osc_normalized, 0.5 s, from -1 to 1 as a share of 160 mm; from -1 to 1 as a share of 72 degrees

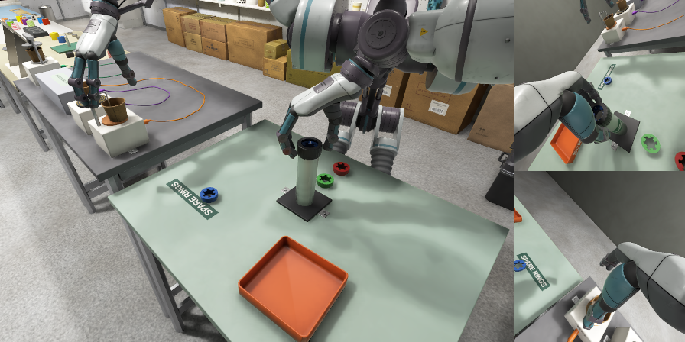R 516 -612 257, 0 0 -100, 100 0 0, 119, tips 21 -14 152, 30 130 154, 6 130 155. L 477 -104 177, 0 1 -100, -46 89 1, 63, tips 21 -16 153, 30 -100 155, 6 -100 155. Camera 1043 6 544, -73 -31 -61, -38 93 -3

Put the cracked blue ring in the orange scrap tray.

[0.000, 0.000, 0.000, 0.000, 0.000, 0.000, -1.00, 0.000, 0.000, 0.000, 0.000, 0.000, 0.000, 0.000, 0.000, 0.000, 0.003, 0.008, 0.002, -0.006, -0.001, -0.497, -0.06, 0.000, 0.000, 0.000, 0.000, 0.000, 0.000, 0.000, 0.000, 0.000]
